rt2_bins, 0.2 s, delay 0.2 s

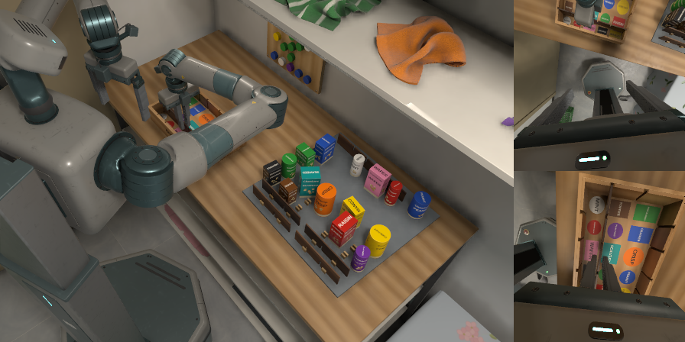R 517 12 64, 0 0 -100, 92 -39 0, 14. L 284 12 339, 0 0 -100, 0 -100 0, 128. Base. Camera -333 -711 1177, 55 28 -79, 46 -89 0

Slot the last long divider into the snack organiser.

0 132 112 135 128 128 108 228 128 128 128 128 128 128 0 128 128 128
